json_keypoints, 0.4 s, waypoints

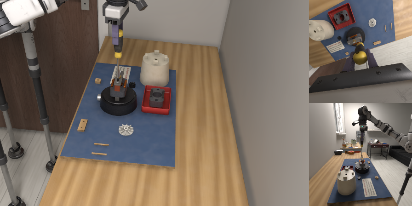R 664 -19 320, 0 0 -100, 20 -98 0, 32. Base. Camera 1123 -900 827, -26 75 -61, 92 38 8
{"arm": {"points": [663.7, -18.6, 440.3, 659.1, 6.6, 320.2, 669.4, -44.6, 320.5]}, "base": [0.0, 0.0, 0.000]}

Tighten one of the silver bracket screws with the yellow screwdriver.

{"arm": {"points": [665.5, -17.3, 434.3, 679.8, -2.6, 314.2, 650.7, -33.2, 314.4]}, "base": [0.0, -0.2, 0.000]}
